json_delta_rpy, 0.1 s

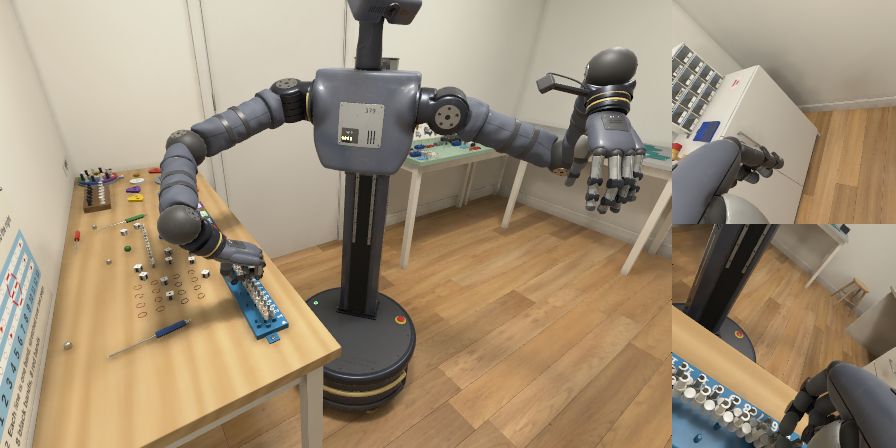R 490 -175 54, -6 3 -100, -72 69 7, 0, tips 17 36 106, 19 54 108, 6 44 68, -9 41 60, -21 40 55. L 390 459 320, 0 0 -100, -100 0 0, 96, tips 15 12 123, 21 -106 124, 4 -106 125, -13 -107 122, -28 -104 102. Base. Camera 1032 164 530, -86 -21 -47, -25 97 3

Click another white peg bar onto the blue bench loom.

{"right": {"position": {"x": 0.0, "y": 0.0, "z": -1.1}}}
